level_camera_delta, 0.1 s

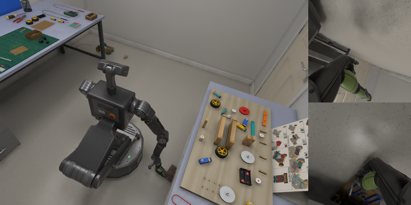R 262 1691 677, 72 41 -56, -35 91 22, 0, tips 15 38 124, 21 51 126, 3 51 126, -13 51 123, -27 49 109. L -96 1530 1384, 77 -10 64, -56 -59 58, 70, tips 15 12 123, 15 -101 125, 6 -44 74, -10 -41 66, -22 -39 59. Base. Camera 1727, 7 73 68, 99 -10 0

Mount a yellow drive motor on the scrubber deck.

R506501498501500500500t508550467i496461475m502487492r502490495l500501500 L500500500500500500499t500500500i500496498m500500500r500500500l500500500 B500500500
